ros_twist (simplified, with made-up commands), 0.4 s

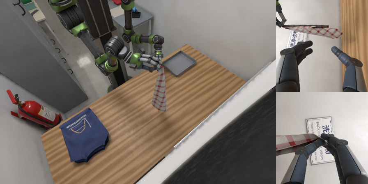R 710 -40 596, 88 47 9, -8 -4 100, 0, tips 0 -1 143, 12 5 148, -12 2 148. L 508 151 290, 77 -64 0, -1 0 -100, 50, tips 0 34 146, 12 -33 147, -12 -33 146. Base. Camera 1013 -329 1049, -46 25 -85, 58 81 -8

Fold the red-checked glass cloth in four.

right_twist: {linear: {x: 0.000, y: 0.000, z: 0.000}, angular: {x: 0.00, y: 0.00, z: 0.00}}
right_gripper: {position: 0.000}
right_thumb: {thumb_x: 0.000, thumb_y: 0.000, thumb_z: 0.000}
right_index: {index_x: 0.000, index_y: 0.000, index_z: 0.000}
right_middle: {middle_x: 0.000, middle_y: 0.000, middle_z: 0.000}
left_twist: {linear: {x: 0.000, y: 0.000, z: 0.000}, angular: {x: 0.00, y: 0.00, z: 0.00}}
left_gripper: {position: 0.050}
left_thumb: {thumb_x: 0.000, thumb_y: 0.000, thumb_z: 0.000}
left_index: {index_x: 0.000, index_y: 0.000, index_z: 0.000}
left_middle: {middle_x: 0.000, middle_y: 0.000, middle_z: 0.000}
cmd_vel: {linear: {x: 0.000, y: 0.000}, angular: {z: 0.000}}
